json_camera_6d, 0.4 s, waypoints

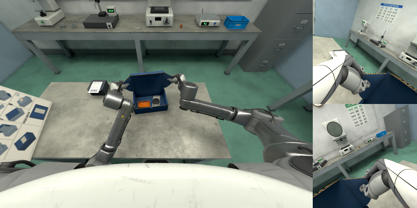R 92 -173 722, -66 -12 74, 63 -62 46, 0, tips 17 42 133, 25 54 135, 7 56 136, -11 46 60. L -199 -131 695, 46 -28 84, 85 41 -33, 0, tips 17 -42 134, 26 -54 136, 6 -56 135, -11 -47 60. Base. Head 0 56. Camera 676, 0 -56 -83
{"right": {"position": [0.092, -0.173, 0.722], "rotation": [-0.404, -0.772, -0.491, 0.631, -0.624, 0.461], "gripper": 0.000, "thumb": [0.017, 0.042, 0.133], "index": [0.025, 0.054, 0.135], "middle": [0.007, 0.056, 0.136], "ring": [-0.011, 0.046, 0.060]}, "left": {"position": [-0.199, -0.131, 0.695], "rotation": [0.250, -0.870, -0.426, 0.852, 0.407, -0.331], "gripper": 0.000, "thumb": [0.017, -0.042, 0.134], "index": [0.026, -0.054, 0.136], "middle": [0.006, -0.056, 0.135], "ring": [-0.011, -0.047, 0.060]}, "base": [0.000, 0.000, 0.000], "head": [0.001, 0.978]}

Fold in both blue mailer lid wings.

{"right": {"position": [0.068, -0.156, 0.708], "rotation": [-0.330, -0.829, -0.451, 0.767, -0.514, 0.384], "gripper": 0.000, "thumb": [0.020, 0.081, 0.111], "index": [0.020, 0.034, 0.124], "middle": [0.004, 0.032, 0.121], "ring": [-0.011, 0.046, 0.060]}, "left": {"position": [-0.171, -0.121, 0.687], "rotation": [0.171, -0.899, -0.403, 0.931, 0.281, -0.232], "gripper": 0.000, "thumb": [0.023, -0.085, 0.109], "index": [0.018, -0.031, 0.123], "middle": [0.005, -0.037, 0.123], "ring": [-0.011, -0.046, 0.061]}, "base": [0.000, 0.000, 0.000], "head": [0.000, 0.977]}
